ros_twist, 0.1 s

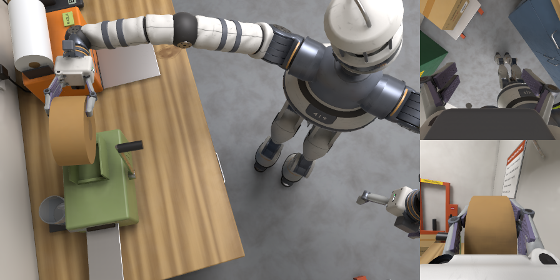R 499 -517 1256, 78 57 26, 56 -82 13, 70. L 330 220 1144, 0 0 -100, 0 -100 0, 120. Camera 613 -91 1990, -27 -15 -95, -50 87 0

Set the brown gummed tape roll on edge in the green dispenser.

right_twist: {linear: {x: 0.020, y: 0.005, z: -0.009}, angular: {x: 0.04, y: -0.02, z: 0.04}}
right_gripper: {position: 0.060}
left_twist: {linear: {x: 0.000, y: 0.000, z: 0.000}, angular: {x: 0.00, y: 0.00, z: 0.00}}
left_gripper: {position: 0.120}
